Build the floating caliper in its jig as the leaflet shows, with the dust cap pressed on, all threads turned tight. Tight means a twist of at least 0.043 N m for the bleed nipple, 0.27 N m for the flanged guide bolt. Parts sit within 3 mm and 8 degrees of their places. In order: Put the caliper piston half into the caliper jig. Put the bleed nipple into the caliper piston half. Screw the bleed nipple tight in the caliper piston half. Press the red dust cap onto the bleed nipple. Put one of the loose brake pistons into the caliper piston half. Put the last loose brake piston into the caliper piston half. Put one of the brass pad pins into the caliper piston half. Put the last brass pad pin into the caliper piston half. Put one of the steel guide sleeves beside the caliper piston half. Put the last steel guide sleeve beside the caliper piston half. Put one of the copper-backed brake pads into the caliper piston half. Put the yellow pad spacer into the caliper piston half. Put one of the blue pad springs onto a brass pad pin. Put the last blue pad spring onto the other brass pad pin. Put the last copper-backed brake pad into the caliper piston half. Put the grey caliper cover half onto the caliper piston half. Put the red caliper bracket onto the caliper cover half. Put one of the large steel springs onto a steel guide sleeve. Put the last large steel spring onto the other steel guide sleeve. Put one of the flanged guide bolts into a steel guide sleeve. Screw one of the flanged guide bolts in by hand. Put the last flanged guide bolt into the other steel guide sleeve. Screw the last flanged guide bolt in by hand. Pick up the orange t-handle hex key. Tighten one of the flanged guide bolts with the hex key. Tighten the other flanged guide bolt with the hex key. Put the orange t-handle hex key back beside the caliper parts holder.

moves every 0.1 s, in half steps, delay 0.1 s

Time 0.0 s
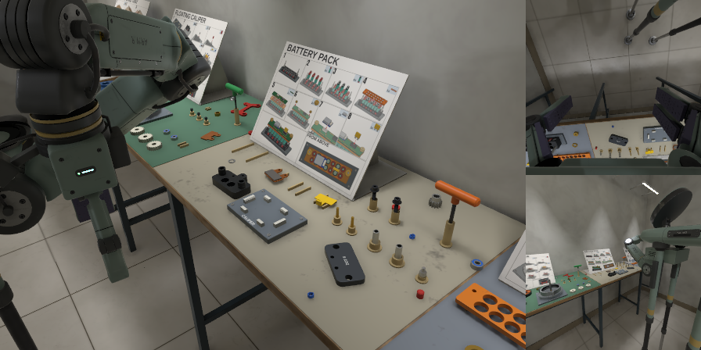C531 R449581347500600500451500587120e458553430

hold
R506500510
R516500526
R532500549500498500500
R546500573
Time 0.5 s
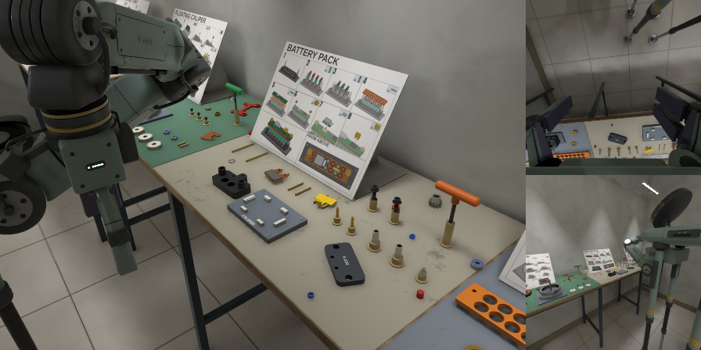C531 R451581350500600500451500587120e458554433

R556500592500496500500e466518584
R558500603e449506589
R554500608502496499500e436496591
R547500612502496499500e425492585
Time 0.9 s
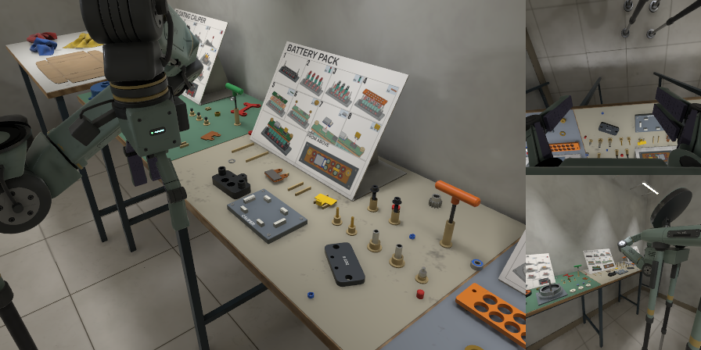C531 R463581370500600499449500586120e452559449

R538500613502496499500e426498578
R528498616502496499500e421500571
R519498617e418500566
R512500619500496500500e405492560
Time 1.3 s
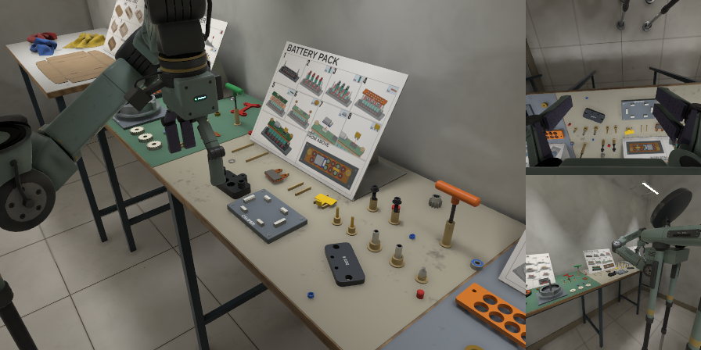C531 R471581395500600500447500585120e436559466

R500500619500496500500e409502555
R490500618503496501500e404498546
R482500616503496501500e399494538
R472500615502496499500e395494531
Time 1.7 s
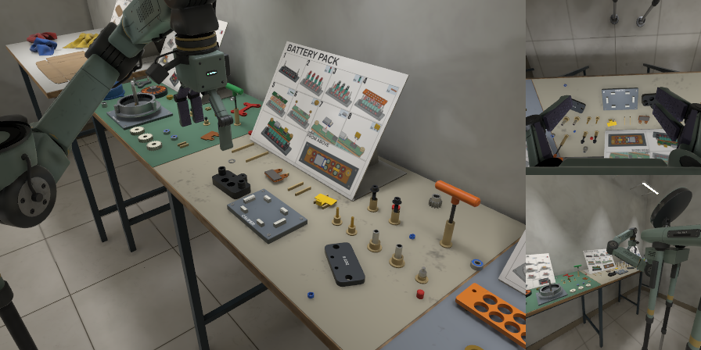C531 R470581421500600499445500583120e416559478

R463498613502496499500e390492522
R458500608503496501500e397498516
R458500596503496501500e409498508
R463500578e423492500
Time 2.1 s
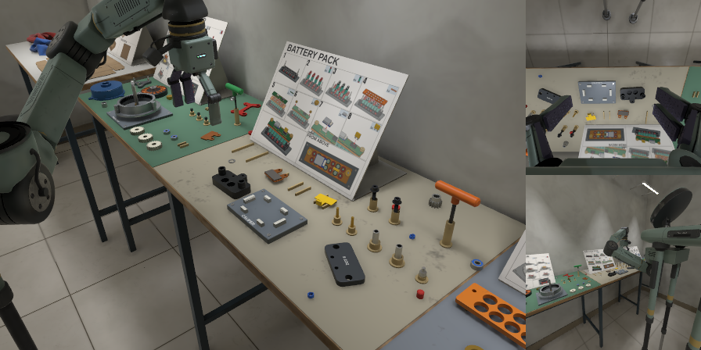C531 R462581444500600500442500582120e393558484

R472500559e445496498
R481500537501498502500
R491500520
R496500509
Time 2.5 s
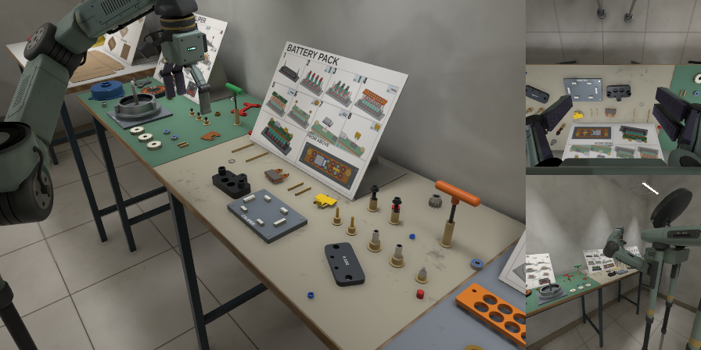C531 R457581456500600500441500581120e381558484

hold
hold
hold
B504499502
B515495507
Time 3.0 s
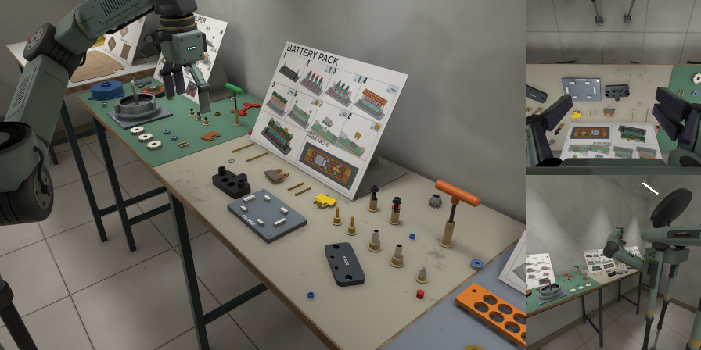C531 R457581456500600500441500581120e380559485

B530490514
B543487519
R504502500 B552485523
B555484525
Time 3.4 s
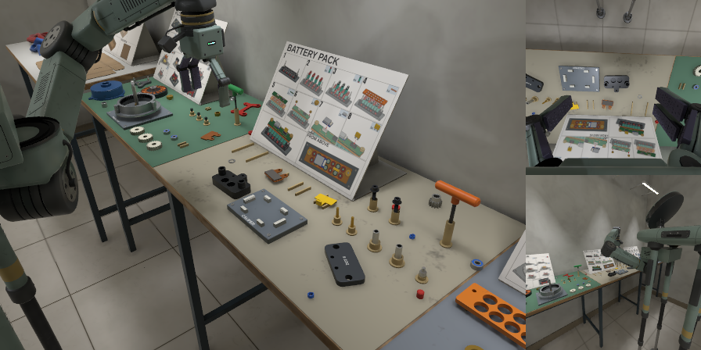C531 R467581465500600500438500578120e388559489

B552484524
B544486520
B534490516
B518495509
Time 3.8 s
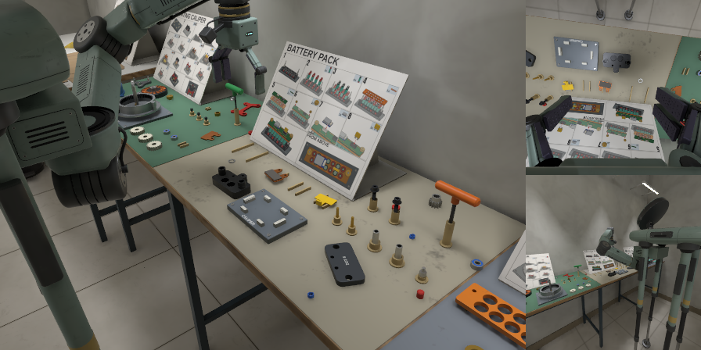C531 R483581479499600500432500574120e403558497

hold
hold
hold
hold
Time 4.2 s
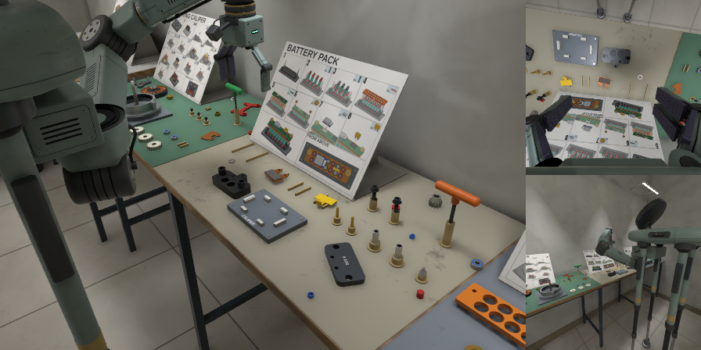C531 R484581480500600500432500573120e405558500

hold
hold
R496516498500484500463
R492536495500466500500
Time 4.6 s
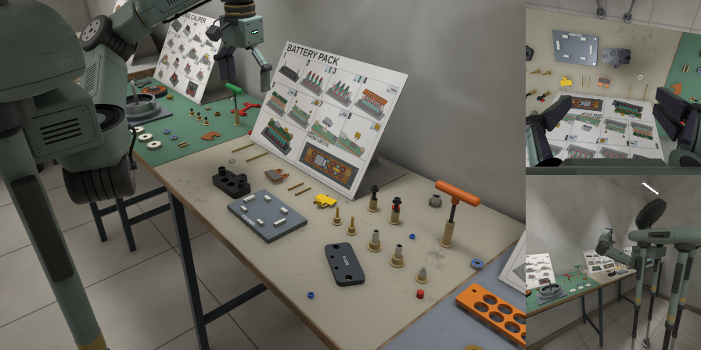C531 R484581480500600500431500572120e405558499

R485560490500444500500
R478582487500422500500
R476596487500410500500e441490480
R475602485499402498500e450512491
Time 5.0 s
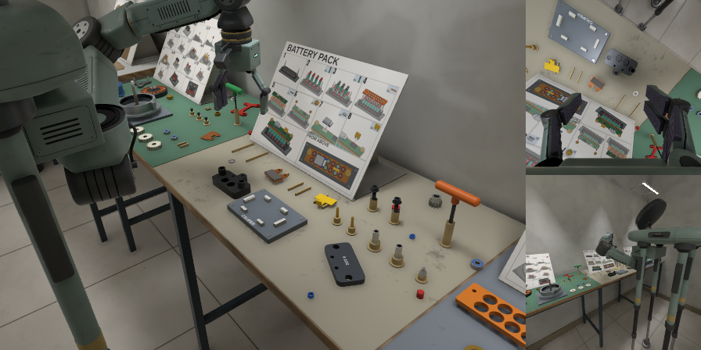C531 R481596478499600500406499533093e398559498

R475602485499402498500e458524497
R477596486500408500500e472538508
R478584487500418500500e477530505
R482568490500434500500e480514498
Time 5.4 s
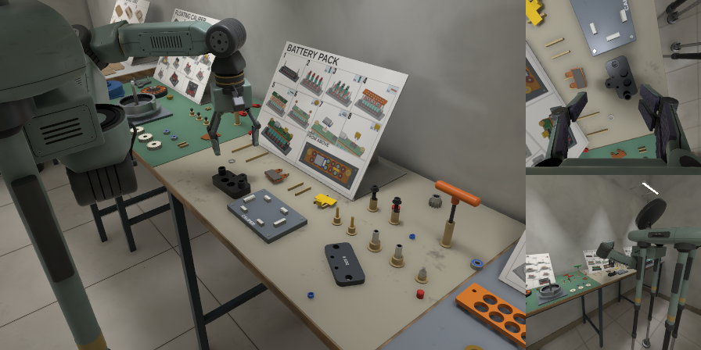C531 R475617475499600500406499465083e389562497

R487548494500452500500e487516501
R492530495500470500500e496534512
R498514497500486500500e500528512
R499504498
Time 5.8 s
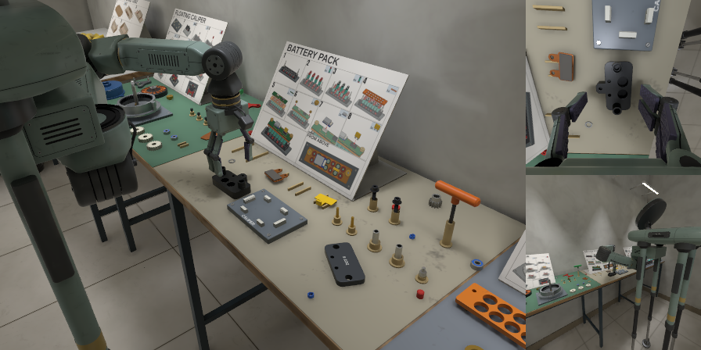C531 R473627474500600500422500438083e386567498

hold
hold
hold
R500514500
R500528500
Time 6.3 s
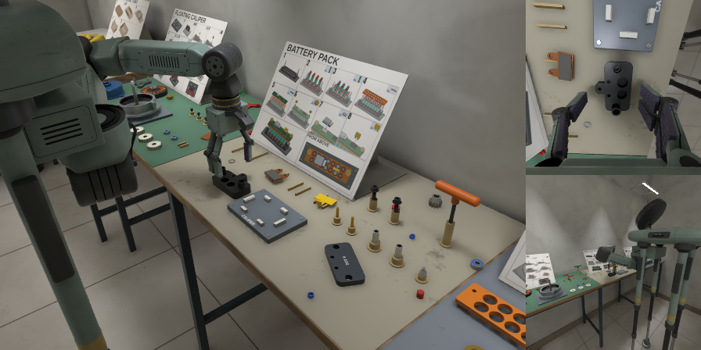C531 R473627474499600500422499437083e386569498

R500534500
R501534502501500497500
R500532500
R498524501
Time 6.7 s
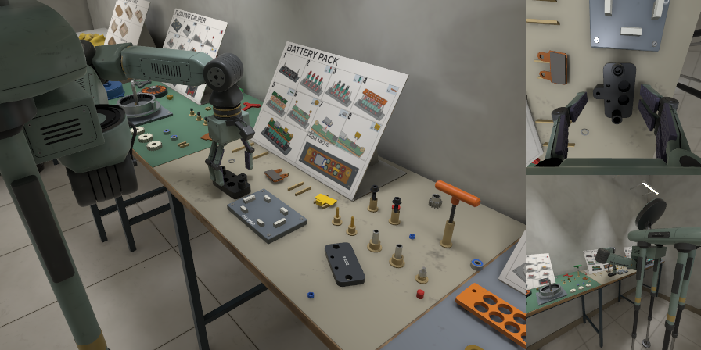C531 R473633474500600500422500437083e386572499

R500514500
hold
hold
R500500500500500500478
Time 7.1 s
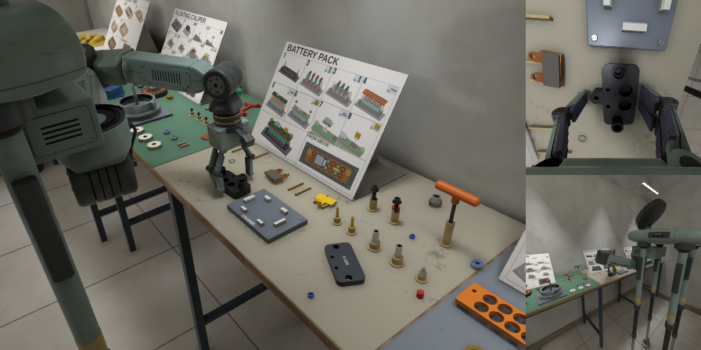C531 R473637474500600500422500437083e386573500

hold
hold
hold
hold
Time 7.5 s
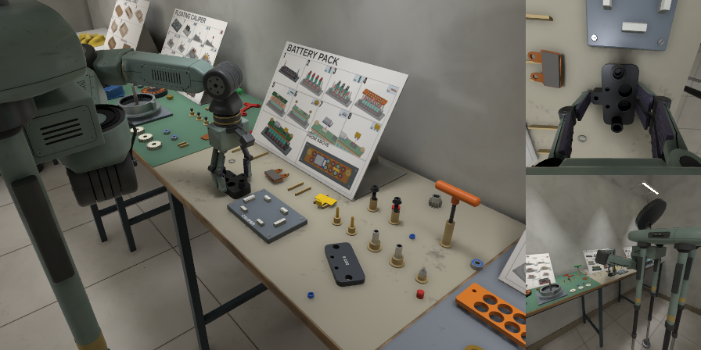C531 R473637474500600500422500437072e386573500

hold
hold
hold
R500482500
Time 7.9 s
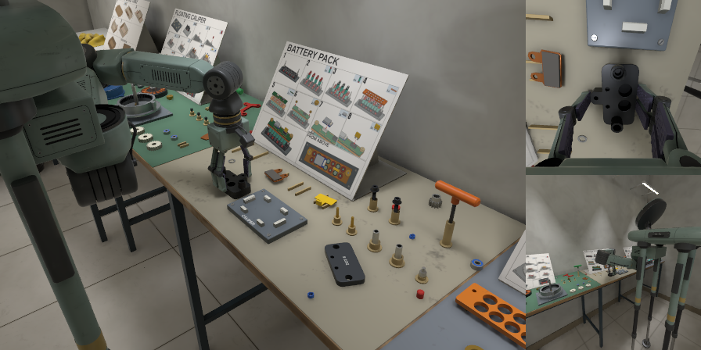C531 R473637474500600500422500437071e386573500

R502460496
R509434488
R517418474501502502500
R533426447
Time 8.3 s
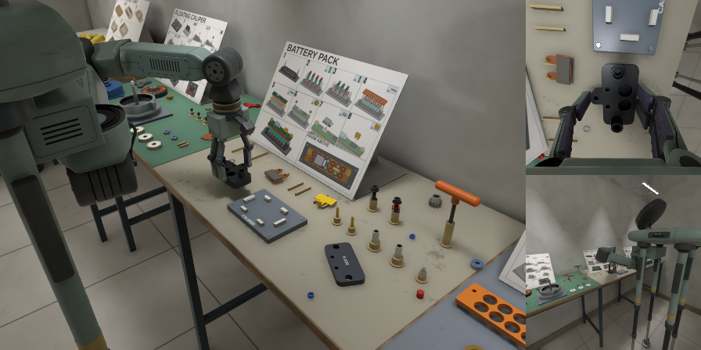C531 R474627472501600500422501437071e387570499

R549448426500504500500e590482521
R559472413e608490524
R558492411497504499500e616498518
R554508416498504501500e613504513
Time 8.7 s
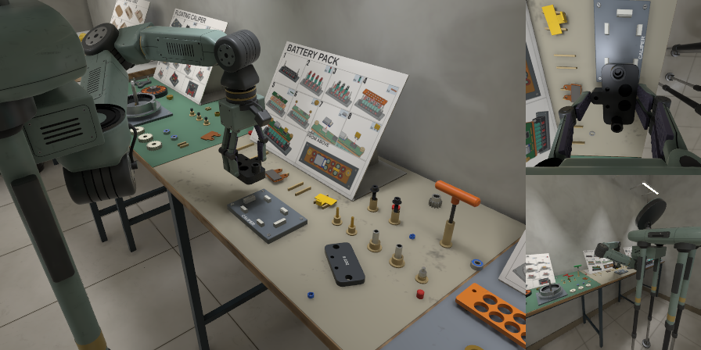C531 R485617456500600501421500439071e404563502

R546522430499504498500e598506504
R534540451
R518552472499502498500
R507548489
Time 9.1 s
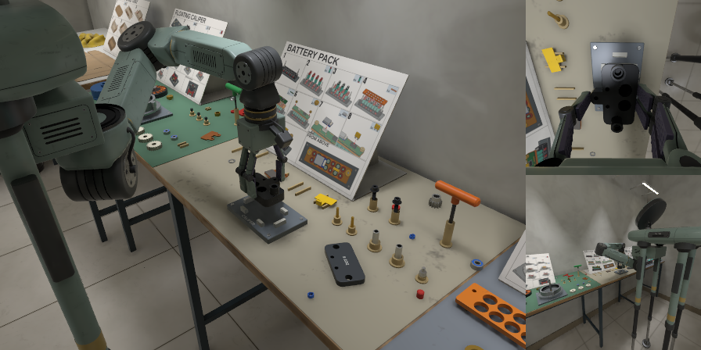C531 R493623443500600501419500441071e425563503

R502532496
R500516500
hold
hold
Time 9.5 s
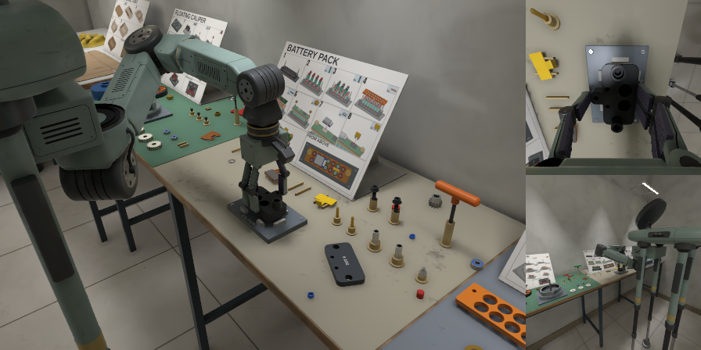C531 R494629442500600500419500441071e428566503

hold
R498500501
R498502501
R498506501
R498508501
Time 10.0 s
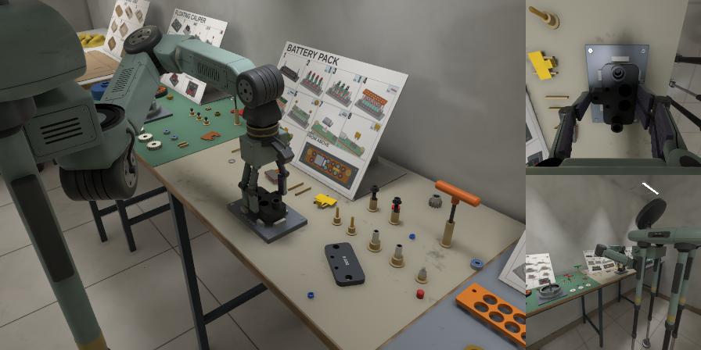C531 R494630442500600500419500441071e427566503

R500508500
R500508500
R500510500
R500510500
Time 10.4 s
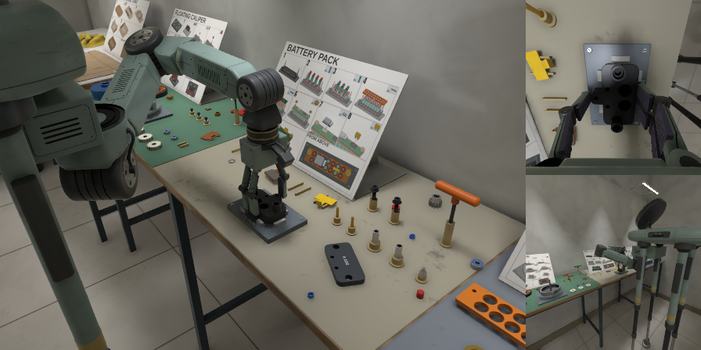C531 R494632442500600500419500441071e428567504

R500508500
hold
hold
R500500500500500500510
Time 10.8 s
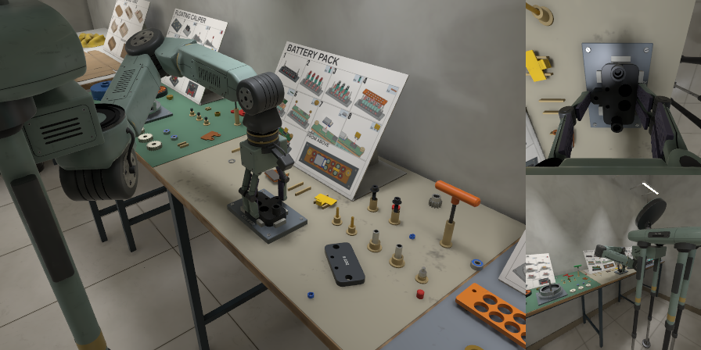C531 R494633442500600500419500441071e428568504

hold
hold
hold
hold
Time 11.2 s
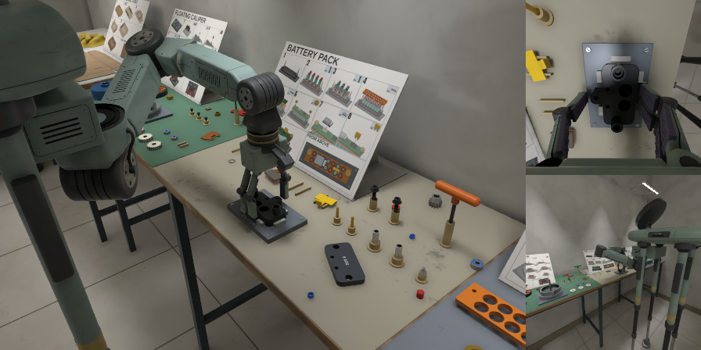C531 R494633442500600500419500441082e428568504

hold
R500480500
R502456496500498500460
R516434488500486500460e525496494
R533424478501472502460e548486487
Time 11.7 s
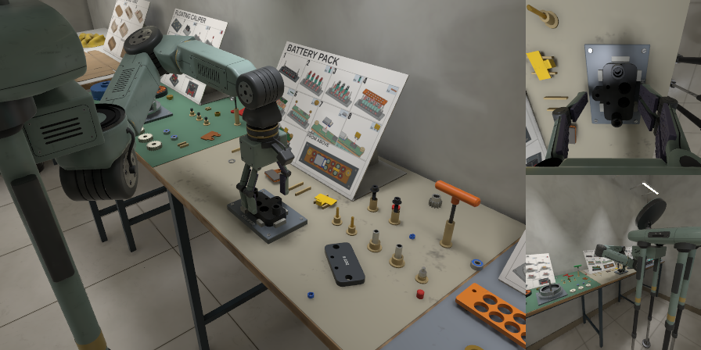C531 R494629442500600500419500441081e427566503

R558446458499452503460e584482477
R582470439500432500460e617494469
R596492428500420500465e628498457
R600500425500416500500e625504448
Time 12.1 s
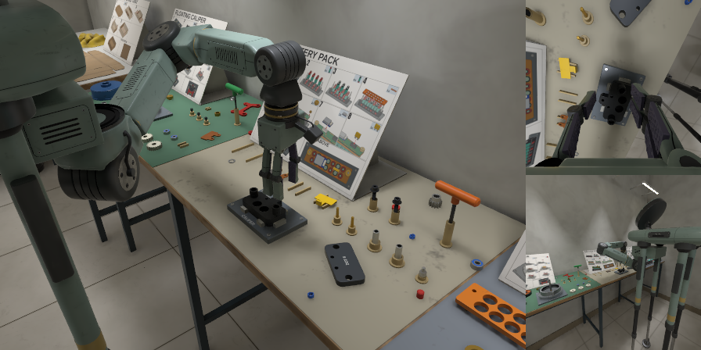C531 R505617433500600500444500417052e444564499

R600500423502414499500e614498438
R600500423501414497500e609508434
R600502425501416497500e596502428
R601502427499416498500e585496420
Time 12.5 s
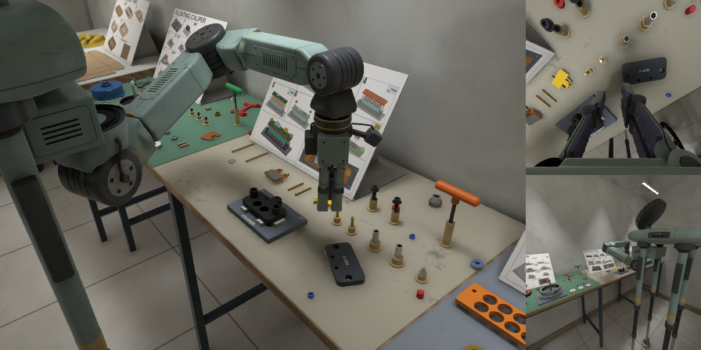C531 R527617417499600500503500400026e470564486

R601500427501416497500e585510416
R598502426501418497500e578514413
R593504430501422497500e564504409
R584506438501428497500
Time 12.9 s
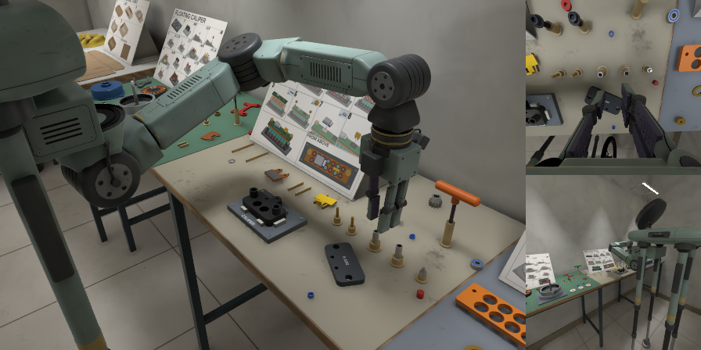C531 R548617401499600500560501420026e488565467

R565522453501444497500
R547540469501462497500
R526544484501480497500
R509536495
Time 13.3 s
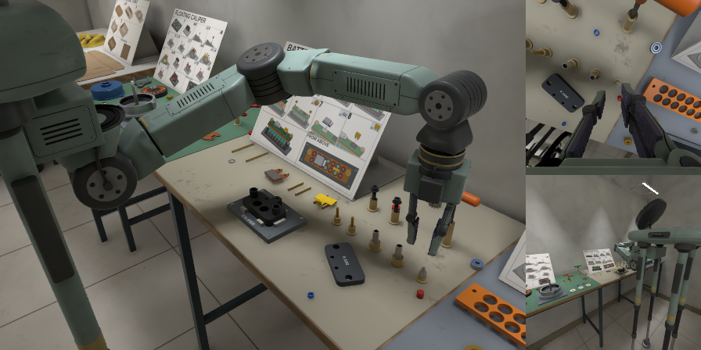C531 R562621390499600500587501452026e497567452

R501520502499498498500
hold
R500500500
hold
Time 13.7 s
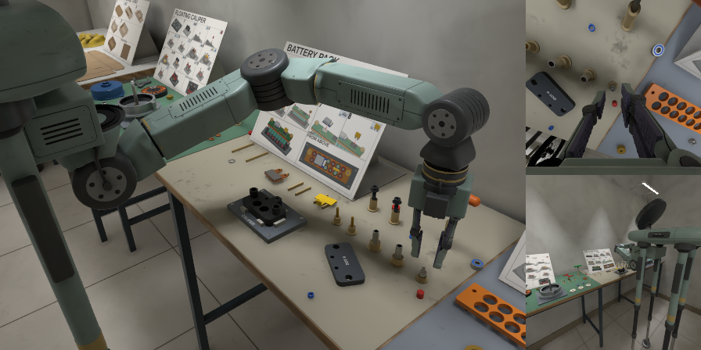C531 R563626390499600500589501455026e498569452

R500502500
R498514501500496500500
R497528502500490500500
R497534502
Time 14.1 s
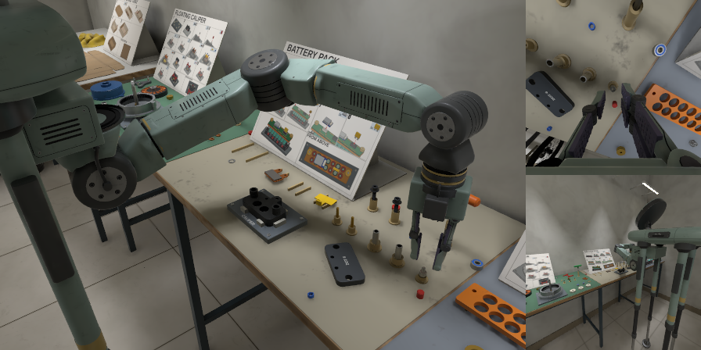C531 R563628390500600500590501457026e498570452

R498536501499496498500
R500532500
R502524499500500500500
R499512498
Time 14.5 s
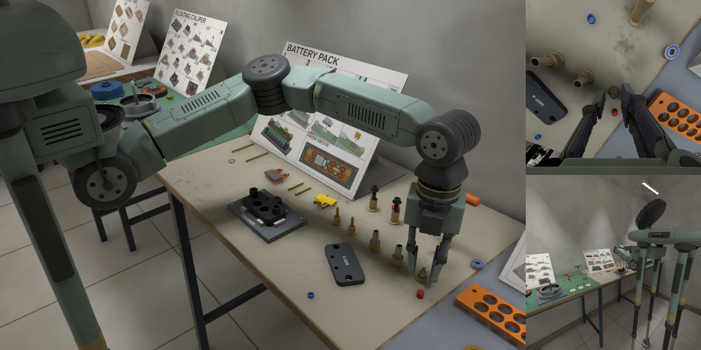C531 R562635390500600500591500459026e498572454

hold
R500500500
R500500500500500500482
hold
hold
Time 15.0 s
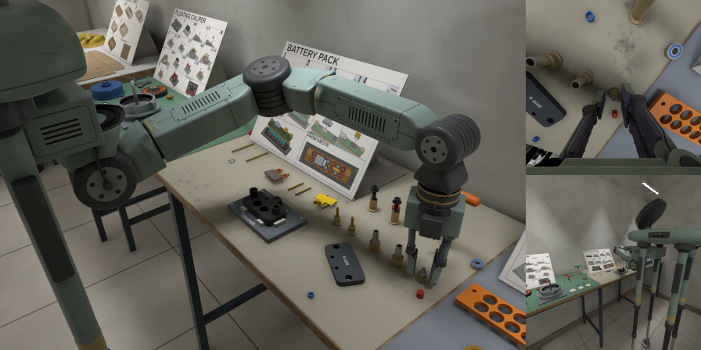C531 R562636390500600500591500459026e498573454

hold
hold
R500500500500500500496
hold
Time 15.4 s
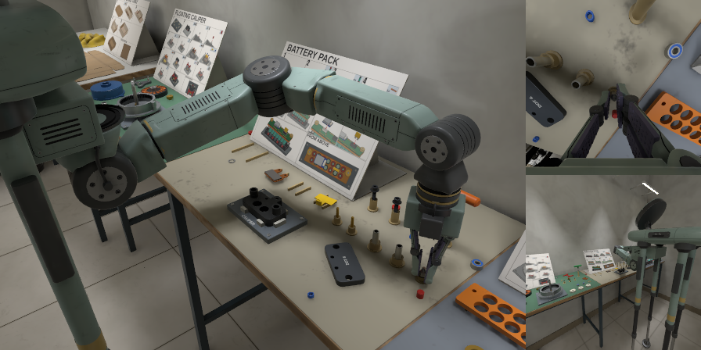C531 R562636390500600500591500459010e498573454

hold
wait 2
R500480500
R498456504
R487426513500496500500
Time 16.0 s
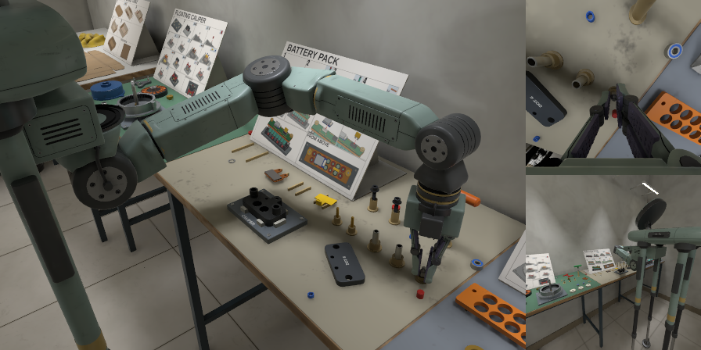C531 R562635390500600500591500459009e498573454

R472410527500488500500
R443422549500480500500e458462554
R422450568501472502500e446490584
R411476580499468503500e433496594
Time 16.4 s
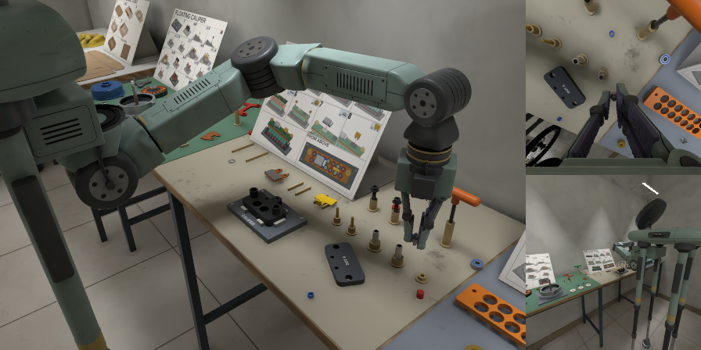C531 R556618395501600500594499467009e492564460

R406494585499466503500e421490593
R404500584499466503500e408486588
R402502585499466503500e403488580
R404502584501466502500e397490574
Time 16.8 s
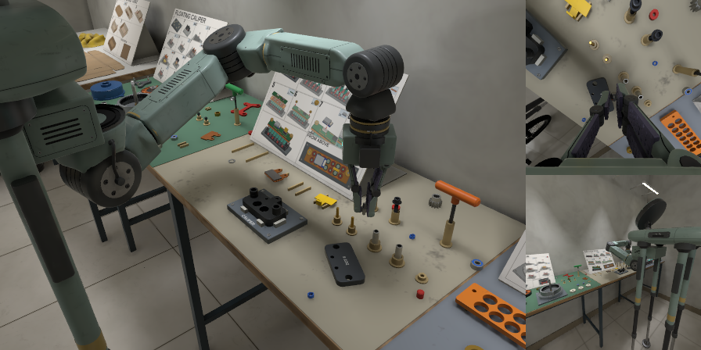C531 R536615413501600500600499490009e475562480

R404502584501464502500e392494565
R405502583499464503500
R405502583499466503500
R416504574499470503500
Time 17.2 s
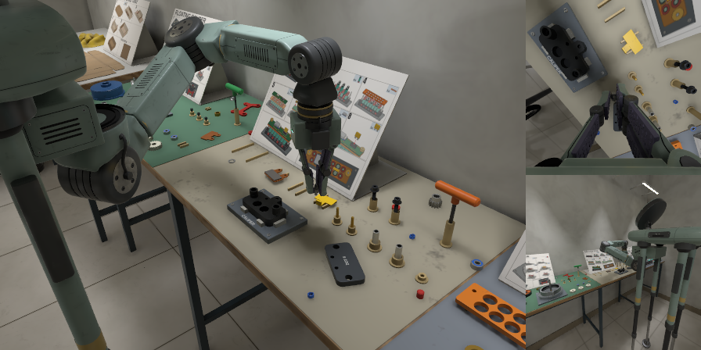C531 R516615431501600500599499516009e451561495

R430510561499474503500
R450532544499482503500
R468552529501490502500e463526516
R485552514501494502500e487526513
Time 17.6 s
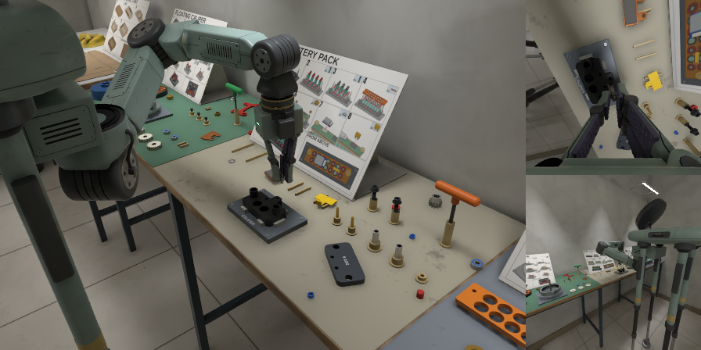C531 R501618444501600499594500534009e431562501

R496536505
R500518500
hold
hold
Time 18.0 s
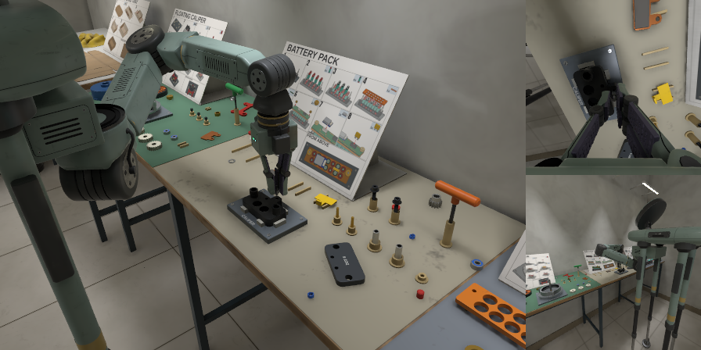C531 R499626446500600500593500536009e429566503

hold
R500502500
R500506500503500501500
R500510500504500502500
R500512500
